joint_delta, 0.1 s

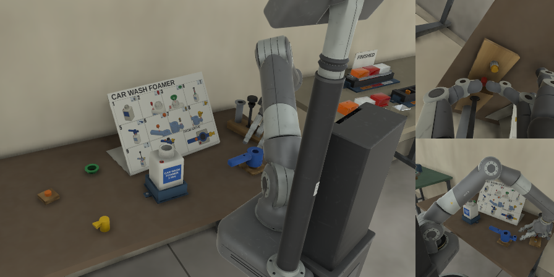R joints 38 47 -27 85 28 67 145, 490 -488 30, 29 11 -95, -37 93 -1, 6, tips 0 -17 158, 30 111 167, 0 12 160, -30 111 167. Torso joints 630. Base. Camera -362 815 911, 56 -64 -52, -73 -69 6

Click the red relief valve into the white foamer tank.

R500500500500500500500494t500508496i500492505m500488493r500492505 B500500500
